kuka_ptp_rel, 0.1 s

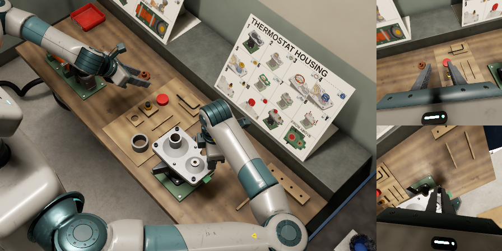R joints 75 42 -78 119 -99 97 114, 524 -188 1030, 0 0 -100, -63 -78 0, 12. L joints 69 55 -90 129 -148 70 75, 606 230 990, 62 -10 -78, -16 -99 1, 54. Torso joints 818. Base. Camera 32 -588 2234, 38 38 -84, 71 -70 0

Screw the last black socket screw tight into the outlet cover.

R: PTP_REL {A1 -0.18, A2 -0.04, A3 0.23, A4 0.00, A5 -0.08, A6 0.17, A7 2.72}
R: GRIP(0.0)
